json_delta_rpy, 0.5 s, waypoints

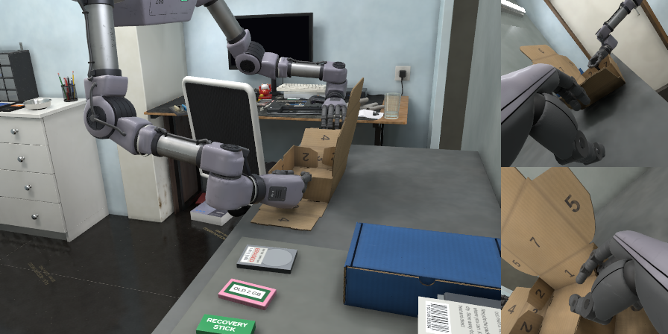R 458 -124 904, -4 98 -17, 99 2 -12, 8, tips 18 29 123, 22 60 123, 5 45 64, -12 42 57, -28 40 52. L 435 286 896, 9 -53 -84, -14 83 -54, 58, tips 15 -10 125, 24 -83 126, 5 -83 125, -14 -84 122, -36 -84 109. Base. Camera 753 -1077 1297, -38 86 -34, 92 38 -5

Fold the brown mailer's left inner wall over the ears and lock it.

{"right": {"position": {"x": -0.7, "y": 0.4, "z": -6.1}, "rotation": {"roll": -0.1, "pitch": 0.4, "yaw": 0.5}, "grip": 0.18, "thumb": {"thumb_x": -3.1, "thumb_y": -5.6, "thumb_z": 1.4}, "index": {"index_x": 1.0, "index_y": 9.2, "index_z": 1.5}, "middle": {"middle_x": 0.0, "middle_y": -0.4, "middle_z": 5.3}, "ring": {"ring_x": 0.1, "ring_y": -1.9, "ring_z": 5.2}, "little": {"little_x": 0.1, "little_y": -1.3, "little_z": 3.5}}, "left": {"position": {"x": 0.4, "y": -16.7, "z": -8.4}, "rotation": {"roll": -3.3, "pitch": -0.3, "yaw": 0.0}, "grip": 0.61, "thumb": {"thumb_x": 0.1, "thumb_y": 1.1, "thumb_z": 0.0}, "index": {"index_x": 0.1, "index_y": -0.2, "index_z": 0.0}, "middle": {"middle_x": 0.0, "middle_y": 0.2, "middle_z": 0.0}, "ring": {"ring_x": -0.4, "ring_y": 0.2, "ring_z": 0.0}, "little": {"little_x": 0.3, "little_y": -0.1, "little_z": 0.0}}, "base": {"forward": 0.0, "left": -0.1, "turn_left": 0.0}}
